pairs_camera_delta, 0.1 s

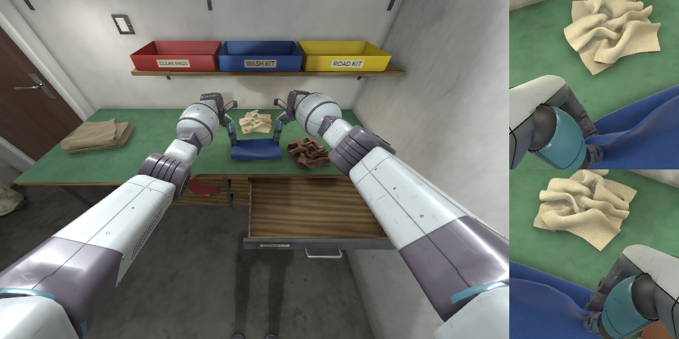R 119 -171 963, -27 89 36, -3 -38 92, 0, tips 21 48 154, 29 63 155, 6 60 154. L -112 -158 956, 29 88 37, 4 37 -93, 0, tips 20 -48 152, 25 -66 154, 5 -63 153. Base. Head 0 49. Camera 1464, 0 -66 -75

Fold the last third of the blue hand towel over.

R: position x=+0 y=-2 z=+1 rotation rx=+0.5 ry=+0.0 rz=+0.0 thumb thumb_x=+5 thumb_y=+35 thumb_z=-15 index index_x=-1 index_y=-24 index_z=-11 middle middle_x=+0 middle_y=-8 middle_z=-5 | L: position x=+0 y=-2 z=+1 rotation rx=+0.5 ry=+0.0 rz=+0.0 thumb thumb_x=+6 thumb_y=-29 thumb_z=-12 index index_x=+4 index_y=+22 index_z=-9 middle middle_x=+2 middle_y=+9 middle_z=-4 | base forward=+0 left=+0 turn_left=+0.0
